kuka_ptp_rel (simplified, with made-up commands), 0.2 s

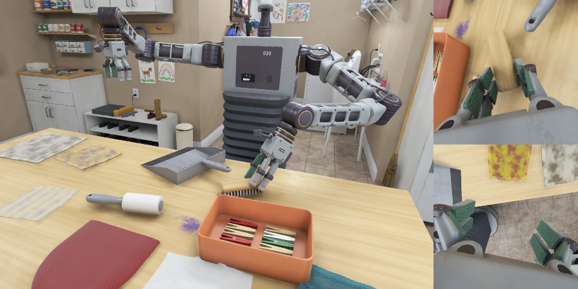R joints 101 83 -80 103 -84 110 -133, 478 -496 285, -1 0 -100, -43 -91 0, 112. L joints 54 48 -61 101 -114 60 -16, 655 141 48, 41 -40 -82, -85 -50 -18, 45. Torso joints 385. Camera 1381 292 464, -86 -33 -38, -37 93 1

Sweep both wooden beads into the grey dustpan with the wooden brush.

R: GRIP(112.0)
L: PTP_REL {A1 1.64, A2 -3.67, A3 -0.33, A4 -4.81, A5 2.32, A6 0.60, A7 -5.13}
L: GRIP(35.9)
